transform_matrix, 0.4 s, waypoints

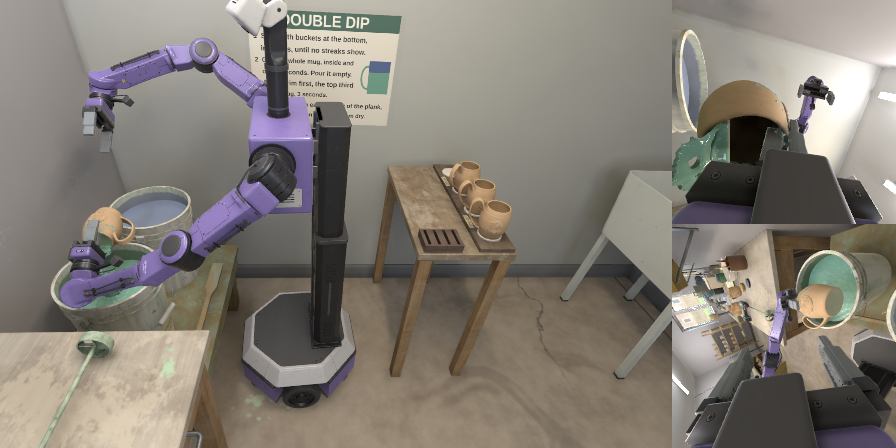R 605 -72 1114, -3 82 -57, 2 -57 -82, 94. L 609 104 921, 3 -92 40, -1 40 92, 11. Base. Camera 39 1076 1629, -13 -79 -60, -99 13 5
right matrix: 0.999 0.016 -0.028 0.605 0.032 -0.574 0.818 -0.072 -0.003 -0.819 -0.574 1.114; gripper: 0.094
left matrix: 0.999 -0.015 0.030 0.609 0.034 0.397 -0.917 0.104 0.001 0.918 0.397 0.921; gripper: 0.011
base: 0.000 0.000 0.000

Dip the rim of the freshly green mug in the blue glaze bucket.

right matrix: 0.999 0.016 -0.028 0.604 0.032 -0.574 0.818 -0.073 -0.003 -0.819 -0.574 1.114
left matrix: 0.999 -0.027 0.025 0.606 0.037 0.672 -0.740 0.104 0.003 0.740 0.672 0.988; gripper: 0.000
